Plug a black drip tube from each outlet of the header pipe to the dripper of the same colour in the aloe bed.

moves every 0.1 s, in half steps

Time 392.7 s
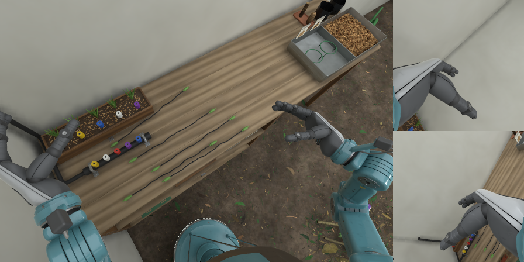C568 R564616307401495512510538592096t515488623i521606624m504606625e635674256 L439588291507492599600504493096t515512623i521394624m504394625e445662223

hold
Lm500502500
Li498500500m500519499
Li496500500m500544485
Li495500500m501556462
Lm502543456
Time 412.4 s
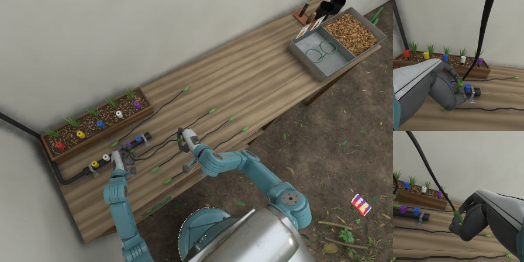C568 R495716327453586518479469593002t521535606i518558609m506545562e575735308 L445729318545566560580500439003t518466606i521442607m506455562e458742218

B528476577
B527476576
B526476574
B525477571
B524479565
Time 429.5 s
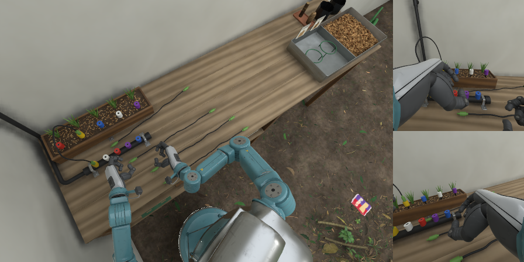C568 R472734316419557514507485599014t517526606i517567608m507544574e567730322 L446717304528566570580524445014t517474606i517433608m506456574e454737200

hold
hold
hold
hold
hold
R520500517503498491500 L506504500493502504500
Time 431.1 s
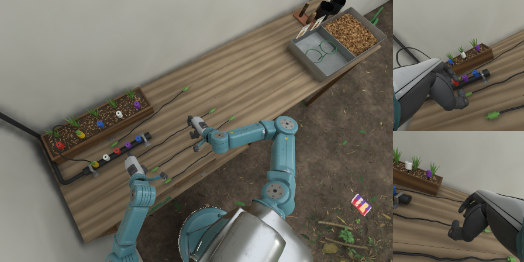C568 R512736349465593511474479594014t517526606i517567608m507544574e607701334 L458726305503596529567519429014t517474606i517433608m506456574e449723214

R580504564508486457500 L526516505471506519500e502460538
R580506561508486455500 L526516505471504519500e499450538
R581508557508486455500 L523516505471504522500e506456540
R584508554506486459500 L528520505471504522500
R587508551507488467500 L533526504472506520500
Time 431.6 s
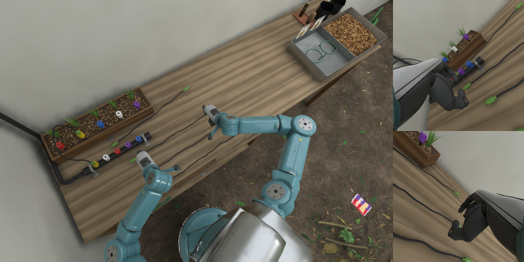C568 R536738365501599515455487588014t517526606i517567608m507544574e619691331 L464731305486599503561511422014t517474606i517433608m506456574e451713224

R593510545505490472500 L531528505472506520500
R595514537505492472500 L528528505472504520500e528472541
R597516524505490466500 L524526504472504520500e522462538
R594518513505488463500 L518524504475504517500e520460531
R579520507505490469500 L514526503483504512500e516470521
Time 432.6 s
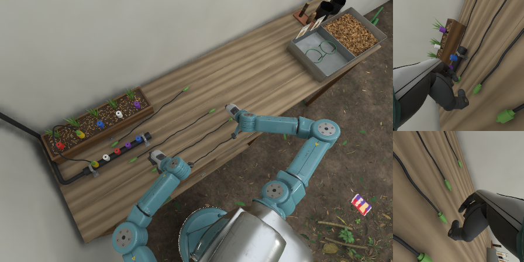C568 R569748374533591524442500582014t517526606i517567608m507544574e633679321 L471744305466591477557500418014t517474606i517433608m506456574e459703236

hold
hold
L500500500
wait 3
R500516500 L496520499e496500499
R501532501500498500500 L491540494e493500496
R501540504 L489552495499498499500e493510493
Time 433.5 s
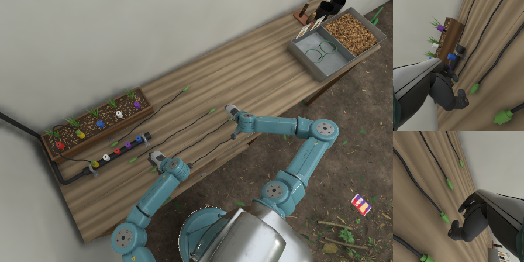C568 R569751374533591524442500581014t517526606i517567608m507544574e633680322 L470748305466591477557500418014t517474606i517433608m506456574e458703235

R500538503500498500500 L489552495499498499500e498520493
R500538500 L493548496499498501500e503522494
R500532500501500499500 L496540499
R500530500 L500536500499500501500
R500524500501500499500t500502500i500497500 L500532500499500501500t500497500i500503500e511524497
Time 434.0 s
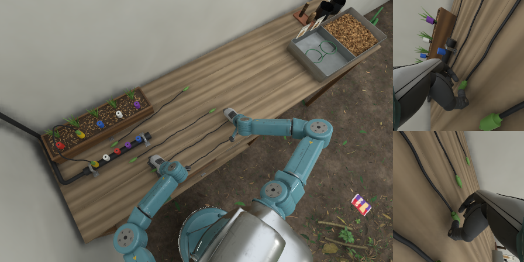C568 R569760374534591525441500581014t517526606i517567608m507544574e630684324 L468760304466591476558500418014t517474606i517433608m506456574e459708234

R500514500500500500500t500505500i500495500 L500520500500500500500t501495500i501505500
R500506500497500503500 L500506500503500497500
R500502500i501495500 Lt500497500i500505500
Rt500502500i500495500 Lt500498500i501505500
Ri500495500
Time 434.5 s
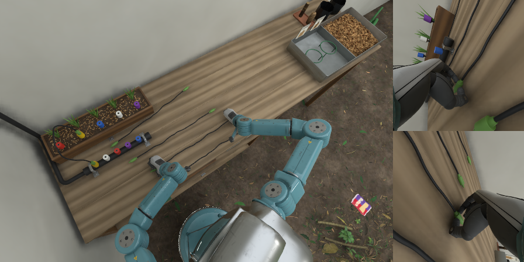C568 R569762375533591524441500581006t517531606i518561608m507544574e630684324 L468762304467592477558500419006t518469606i518439607m506456574e460710233

Rt500502500i500495500 Lt500498500i501505500
Rt500503500i500500501 Lt500501500i499500500
Rt501508496i502492496m500499499 Lt501492496i501508496m500500499
Rt502517490i503484489m500500497 Lt502482490i503516490m500500497
Rt503523485i505478483 Lt503476485i505521485
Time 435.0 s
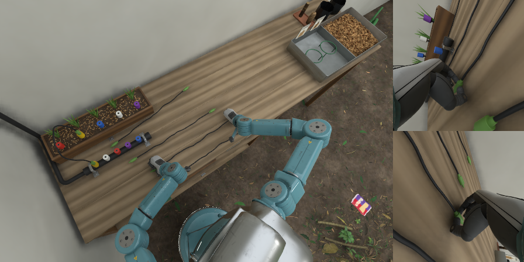C568 R569762375533591524441500581002t518534605i519558607m507544573e630684324 L468762304467592476558500418002t518466605i518442607m506456573e460710233

Rt503520488i504480486m500500497 Lt502480488i504519487m500500497
Rt504521487i504478484m500500497 Lt503479487i505521485m500500497
Rt503517490i504481487m500500497 Lt502483491i504518488m500500497
Rt502513493i503484490m500500497 Lt502485492i504517489m500500497
Rt501509496i502488493m500500497 Lt501488494i503514491m500500497
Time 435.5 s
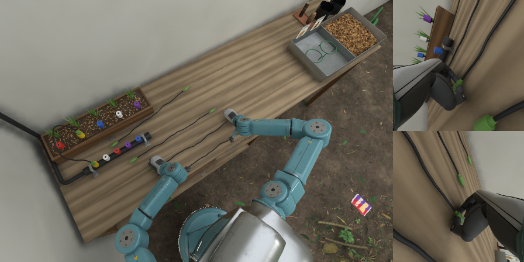C568 R569762375533591524441500581001t518535605i519558607m507544568e630684324 L468762304467592477558500418001t518465605i518442607m506456568e459710233

R500502503t501507497i502490495m500500497 Lt501492496i502511494m500500497
Ri502490494m500500497 Lt501493497i502509495m500500497
Rt501509495i502489493m500500497 Lm500500497
Rt501512494i503486492
Rt502514492i504484490m500501498 Lt501491496i502511494m500499498
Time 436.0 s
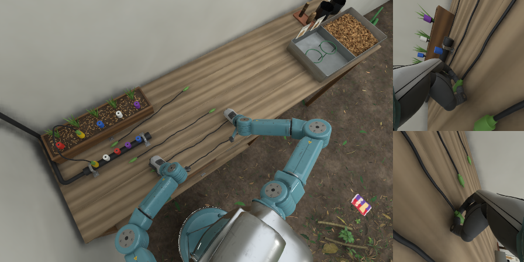C568 R569762375533592524441500581001t518535605i518558607m507544564e630684324 L468762304467592477558500418002t518465605i519442607m506456564e459710233

R497490497t502518490i504481487 L503492503t501487493i502514491
R491468494t503520488i505480485 L509472506t501485491i503516489
R480452495t502517491i504482488m500501499 L507456510t501488494i502513492m500499499
R466450498t501513494i503486491m500501498 L497450514t501493497i499510494
R453458502497502506500t500508496i502489494 L488456516507496498500
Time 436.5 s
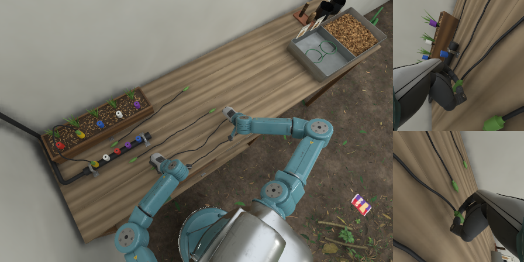C568 R565754374533592524441500581002t518535605i518558607m507546562e630684324 L469754306467592477558500418002t518465605i518442607m506455562e460707235

R446464506496506516500t500507496i502490494 L483468514517490494500e484484496
R438466509493508527500m500499501 L478478512527484493500e474482489
R427468512492510534500 L475482512532480492500e473488482
R429474512493510530500 L476486510530482492500e479500482
R442482508495508523500 L485492507521488493500e486506486
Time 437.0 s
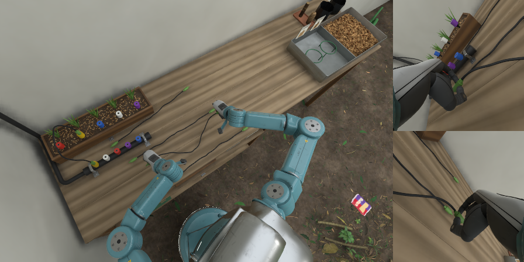C568 R547746376513598516448493585002t518535605i518558607m507545562e624688328 L464748310475597494569514429003t518466605i518442607m506454562e455704232

R441482507496506518500 L485494504518490495500
R422478505495506523500 L476490507521488495500
R405474506493508527500 L465488510527484493500
R398472504495510526500e434526528 L458486512534480491500
R400472500495510528500t501509496i503488493 L453484511537478491500
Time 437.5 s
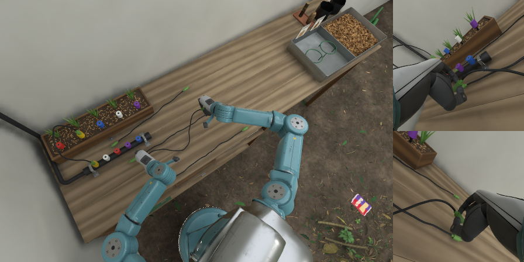C568 R525740377493599510456488589002t518535605i518558607m507545562e611695334 L456745313480597513578524443003t518466605i518442607m506454562e450707227

R404474499492512537500t501508496 L452482509537478491500
R407476496489514543500t501510495i501487492 L453484505535478490500
R405476494488514544500t502513493i496487491 L458488503538478490500
R401476493491514544500t504515491i496485489 L462490502538478490500
R401478490491514544500t505517490i501482486 L463490501538478490500e490518476
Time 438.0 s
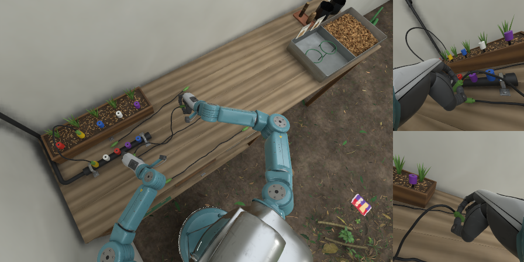C568 R498733375459591504473483595001t517535605i520558607m507545562e596702337 L445741315483589542590531470003t518466605i518442607m506454562e447712220

R401478490491514541500t504519488i503479484 L463490498537478491500
R401478490491512538500t504520488 L463490498537478491500
R401478487491512538500i505479484 L460490498537478491500
R399478486492512540500 L460490498537478491500
R399480486491514541500e421532481 L459490496537478491500
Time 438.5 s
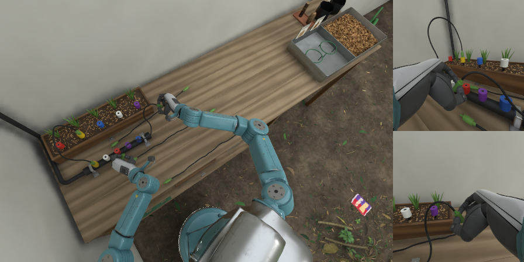C568 R470726372430571503490486599001t519535605i519558607m507545562e577712335 L434738316479573566596529499003t518466605i518442607m506454562e446718215

R399482486489514543500e419532474 L459490496538478490500
R404484487489514545500e419534466 L460490498538478490500
R409486487489516545500 L465494499537478491500
R423490490491516541500 L467494499537478491500
R439494491492512537500 L470496499537478491500
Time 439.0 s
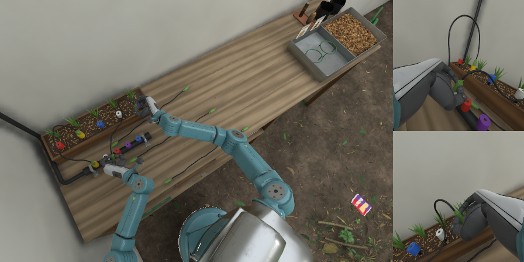C568 R445721368409540508507496600001t519535605i518558607m507545562e556720325 L424734316469549582595516526003t518466606i518442607m506454562e448723213

R452496492495508526500 L475498498535480490500
R456496494 L479500499532482492500
R455494495500502503500t501517491i504481487 L479500502525486494500
R455496495t500513494i503485490m500501499 L475500503515490496500
R456500496t500509496i503488492m500501498 L473504505507494498500
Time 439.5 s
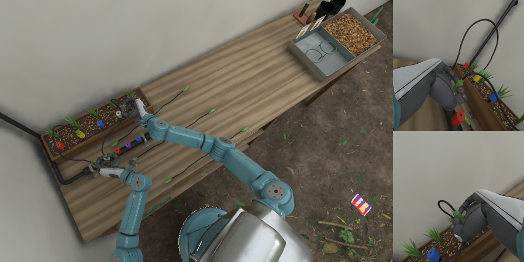C568 R432719367405529511511500599001t519535605i519558607m507545562e543720318 L417734316460530587591501542003t518466606i518442607m506454562e452726214

R459506496t500507497i502490493m500501499 L473512507503498500500
R465516496 L478520512
R473526499m500499501 L485526513
R484524502 L495524511
hold
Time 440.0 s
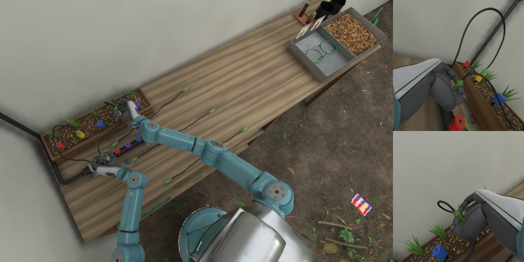C568 R424724366405529511511500599002t519534606i520558607m507545561e534717313 L412739319459529587590500543003t518466606i518442607m506454562e454726217

R500504500
hold
hold
hold
R500504500497500506500 L499502499501500501500
R503506500494502509500e504504501 L499506499504500504500
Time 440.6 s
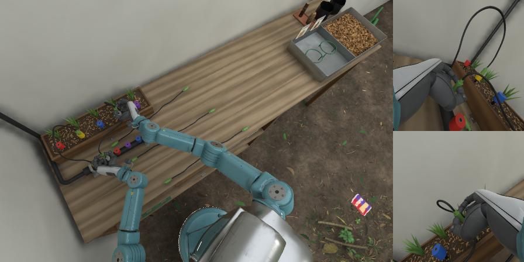C568 R424724366405528510511501599002t519534606i520558607m507545562e534717312 L412739319459529587590500543003t518466606i518442607m506454562e454726217

R503512500 L500512500
R500514500500500503500 L500514500
R500516500 L500516500
R499516501 L500516500499500501500
R499516501506500500500 L499516501497500506500
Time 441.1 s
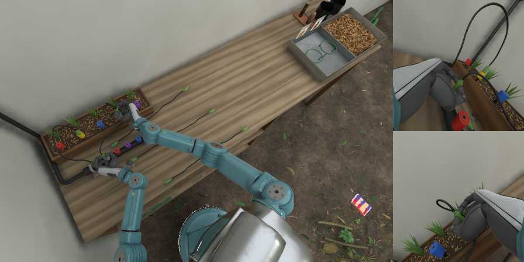C568 R424727366404525511511502599002t519534606i520558607m507545562e535718312 L412742319459527587590502543003t518466605i518442607m506454562e456728217

R499520501510500498500t501510495i501489494m500500501 L499520501496500510500t500491496i502511493m500500501
R499520501508500497500t501512493i502487492 L499518501496500507500t500489494i503513491
Rt501515492i502485490 Lt500486493i503515490
Rt501517491i504483489 Lt501484491i504517488
Rt501519489i505481487 Lt501481490i504519487
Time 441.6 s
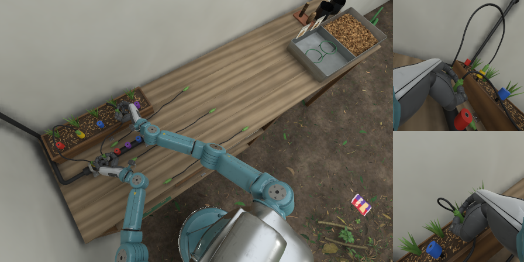C568 R424729366404525512511497599002t520534605i519558606m507545563e534718311 L412744319457526587590507542002t519466605i519442606m506454563e457728218

Rt501521488i505479485 L499510499t501479488i504521484
hold
Lt501478487i505523483
R500516500504502499500 L497514500497500503500
R500522500510502498500 L497520500494498506500
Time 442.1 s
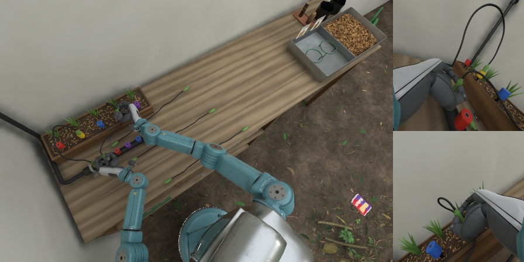C568 R424729366404525513512495599001t520535605i519558607m507545563e534719311 L412744319457526586590508542002t519465605i519442607m506454563e457728218

R499526501513500498500 L497524500494498506500
R499530501513500498500 L496526499494500506500
R499532501510500498500 L496528499494500506500
R500536503510500498500t500520487 L494532500494498506500t501477486i505522485
R499532504510500498500 L494532500494498503500
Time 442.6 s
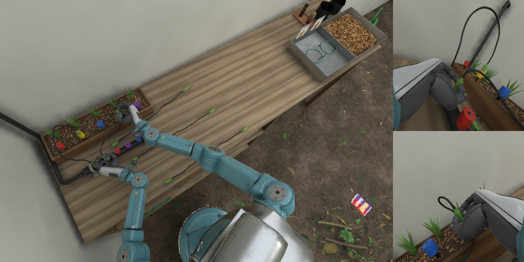C568 R424730366404523515511484598001t522536605i519558606m507545563e532719308 L412744319455526585589516542001t522464604i519442606m506454563e458728219

R499534504508500497500 L494534500494500503500
R499534504
hold
hold
R500518503494502497500 L497516500496498496500
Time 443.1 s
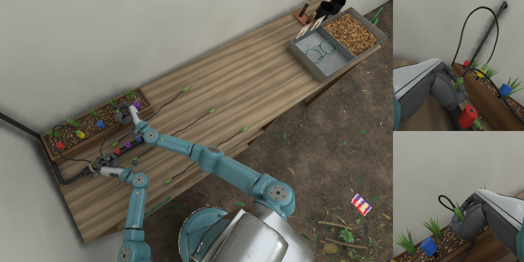C568 R423731366404522516511479597000t523536604i519558606m507545563e531719308 L412746319454527585589519542001t523464604i518442607m506454563e458728219

R500506503489502497500 L497506500493498493500e490496496
R500500503 L497500500
R501496501493500499500 L497498500499500496500
L497498500
hold
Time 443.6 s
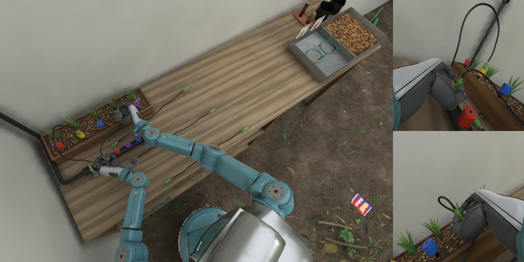C568 R424730366404525515511485598001t521536604i519558607m507545563e533720309 L412745319455531584589516542001t521464605i518442607m506454563e456727218

L499500499500498500500
hold
hold
R500506503507500498500
R499514504513502498500
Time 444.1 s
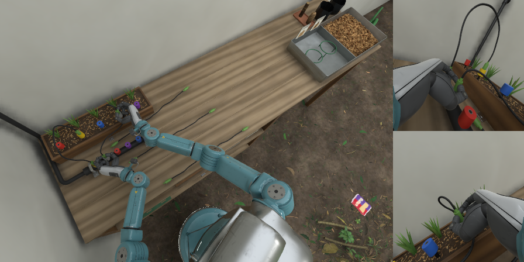C568 R424730366404525515511483598001t521536604i519558607m507545563e533720309 L412745319454531583589516543001t521464605i518442607m506454563e457727219

R499520504514502497500 L497500500
R499526504513500496500 L497500500
R499530504511500494500
R499532504511500494500
R497526503511500497500e484506476
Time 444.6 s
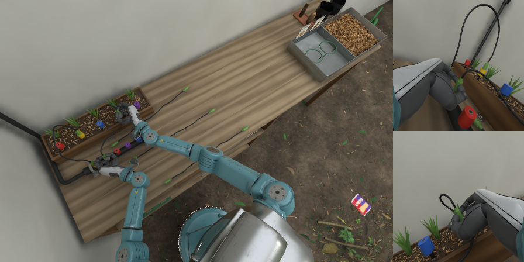C568 R423731367405524519511471595000t524536603i519558605m507545563e531719307 L412745318454531583589516543001t521464605i518442608m506454563e457727219

R500534503507502496500t497519490i505480487e481516462
R501534501494502494500e487520465
R503524503480500497500e500522477
R503512503473500502500e507520490
R504502501473502502500e511514500
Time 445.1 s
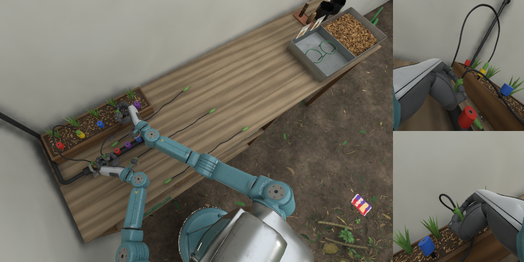C568 R423731366405526517511477597000t524536603i519558605m507545563e529723301 L412745319454531584589516543001t521464606i518442608m506454563e457727219

R503500503480500500500
R501502501
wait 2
Rt500518490i504482488 Lt502480488i505520486
R503504503t500508496i502491496 L497500497t500491495i502510495
R504504501t500499500i500499500e507504507 L499500496t500501500i500501500
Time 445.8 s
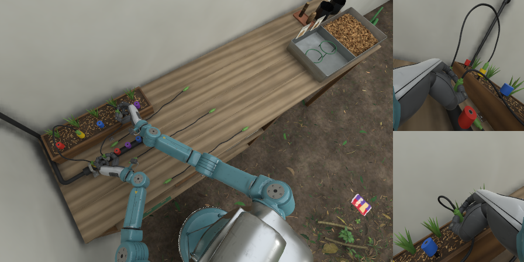C568 R424731366405527515511486598001t522535604i519558607m507545563e530724301 L412745319454531583589516543001t521464606i518442608m506454563e457727219

R507504501i500501500e513508510 L500500494i500499500
R524496498500502500500t499498499i499501499e528526511 L508494483t500501500i500498500
R544490495t499498499i499502499 L516490469t500502500i500498499
R558484495t499496500i499504499 L525486460t499504499i499495499
R559486496t498494502i499507501m500499505 L529486464t498504500m500501505
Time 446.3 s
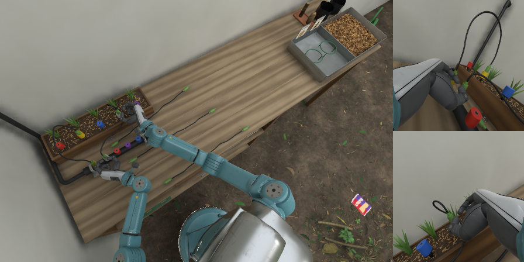C568 R432729366405527516512486598006t522532604i518561607m507545563e539731304 L415743313454531583589516543007t521468606i518438608m506454563e454730213

R561490500500498500500t497495502i499506501m500498507 L532488475496502501500m500501506e488504478
R562492505t496497501m500499509 L537492488490506502500t498501500i500499500m500500506
R568492510503496489500 L538494498480512503500t498500500m500500506
R575492514504494476500i500501500m499500505 L534494502472516506500m500501505
R587490517505492466500 L535492507468518508500m500501504
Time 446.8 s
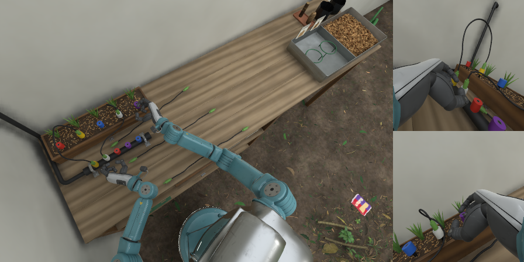C568 R450727367407535514509483598013t518527606i517567608m507543572e557737312 L424741310460541582591523533010t518471606i518435608m506456572e451730209

R596492515506490459500 L541494509465520508500
R602492515506490459500 L547494509465520508500m500500501
R602492518504490462500 L548494511465520508500e492478517
R601494520504490465500 L551496511465520508500m500500501e493476521
R602494518505492466500 L551496511465518508500e498478523
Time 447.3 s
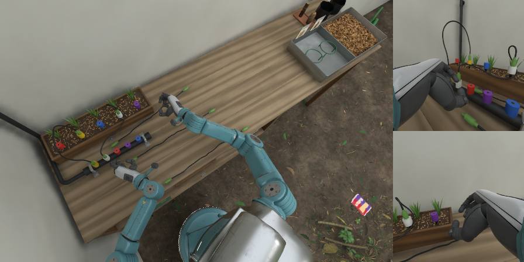C568 R477726372424564510493477597013t517527606i517568608m506543574e581728326 L437740312470564571593536507010t518471606i518435608m506456574e449725212

R604494517505492466500 L551496508466518506500e500478523
R596494515504492467500 L545496505468518505500
R560498510502494477500 L528498502479512505500
hold
R500500500
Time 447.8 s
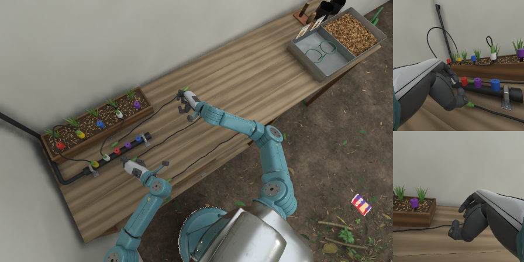C568 R496725375439579509483476596013t517527606i517568608m506543574e597718330 L446740313474577558591540487010t518471606i518435608m506456574e449721216

hold
hold
L500500500
Re493512496
Re483532486
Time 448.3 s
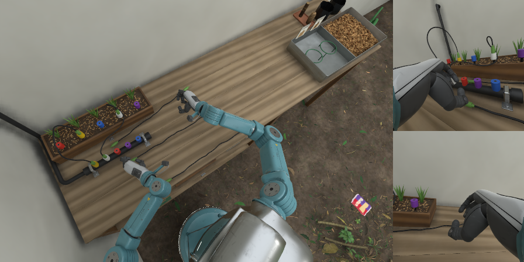C568 R496725375439579509483476596013t517527606i517568608m506543574e596719330 L446740313475577559591540487010t518471606i518435608m506456574e449721216

Re473548476
Re466552472
Re460552470
Re456550468
R500502500500502500500e461538471
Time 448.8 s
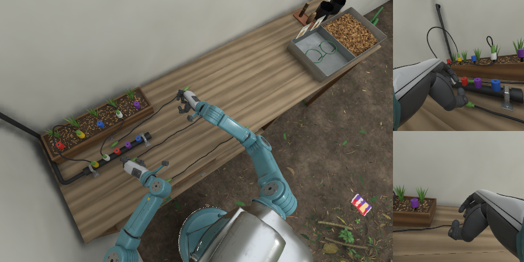C568 R496725375439579508483477596013t517527606i517568608m506543574e587732323 L446740313474577559591540487010t518471606i518435608m506456574e449721216

Re479520485
hold
hold
hold
hold
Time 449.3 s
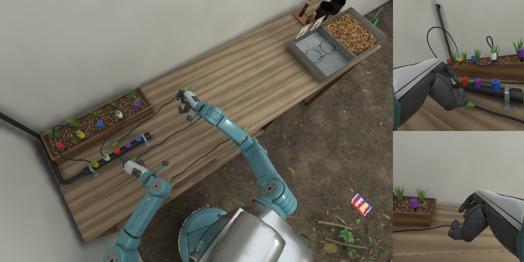C568 R496725375439579509483477596013t517527606i517568608m506543574e585734321 L446740313474577559591540487010t518471606i518435608m506456574e449721216

R524504498501498493500 L511500497492504500500
R551508496503496483500 L524498495483510503500
R575510495504494476500 L537496494476514505500
R589514492504492470500 L542496491469516506500
R597516491505492466500 L548496488466520506500
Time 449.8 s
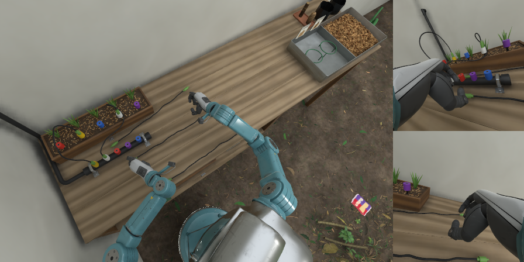C568 R513728374455589509475477594013t517527606i517568608m506543574e597731322 L454740310477586545587539470010t518471606i518435608m506456574e449719218

R600516491504492465500 L549496487465520508500e505472524
R600516491505492463500 L549498487465520508500
R600516489505492463500 L548498488463520506500t500503500i500497500
R599518487505490463500 L545500485463520506500
R599518484505490460500 L545500482465520508500
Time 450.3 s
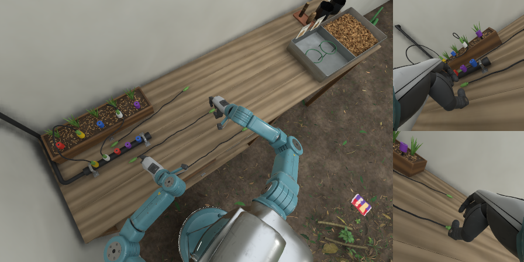C568 R541733372485598512460483590013t517527606i517568608m506543574e619721319 L467740306478596519577529443014t518473606i518433608m506456574e451713225

R599520481505492460500 L546502478463520509500
R597520480505492463500 L545506477462518508500
R597522477504494467500 L542508474463518506500e516480524
R597522472504494470500 L539508474465520508500e510470524
R594524463504494467500 L535508475466520506500e507456524
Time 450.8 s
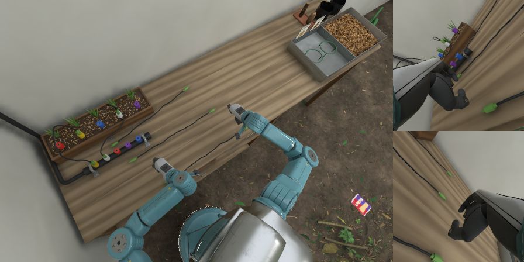C568 R568739366514597517450492586013t517527606i517568608m506543574e633720308 L478742298472596492563512423014t518474606i518432608m506456574e455707231

R587526459504494465500 L531510477466518506500e507450524
R573526465504494470500 L525514480473514505500e509458520
R556528474502496477500 L522520483483508503500e509474514
R534532483 L514524488e504492507
R517536491 L506528494
